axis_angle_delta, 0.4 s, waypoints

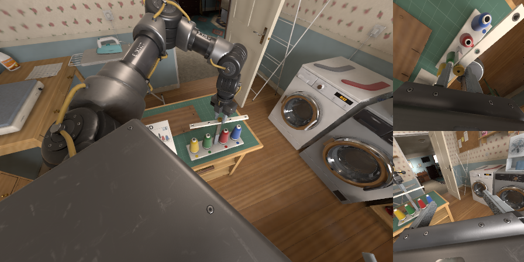R 371 -360 1104, 88 47 -7, 47 -88 0, 110. L 500 257 1054, 0 0 -100, -6 -100 0, 33. Base. Head 43 54. Camera 104 50 1547, 43 40 -81, 68 -73 0

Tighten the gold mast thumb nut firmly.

right position: 0.0 0.0 0.0
left position: 0.0 0.0 0.0; rotation: 0.00 0.00 1.00 53.9
base: 0.0 0.0 0.0
head: -0.1 0.0
